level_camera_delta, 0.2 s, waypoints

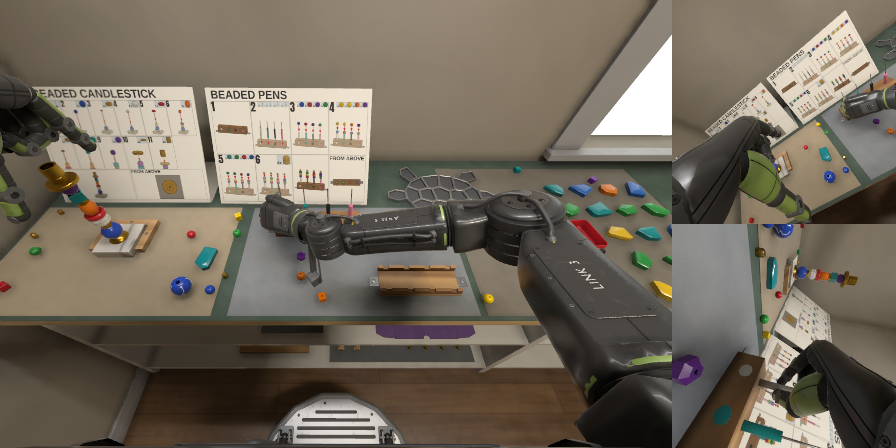R -127 485 449, -4 51 86, -100 -8 0, 0, tips 15 37 124, 16 56 125, 7 45 63, -10 43 56, -22 42 50. L -317 198 241, 0 100 0, 0 0 -100, 72, tips 15 12 123, 16 -105 124, 6 -44 75, -10 -40 67, -21 -39 60. Base. Head 0 50. Camera 566, 0 77 64, 100 0 0

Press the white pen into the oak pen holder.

R500500500t504530486i506471484m500500500r500499500l501499501 L500500500500500500501t500500500i500500500m500500500r500500500l501500501 B500500500
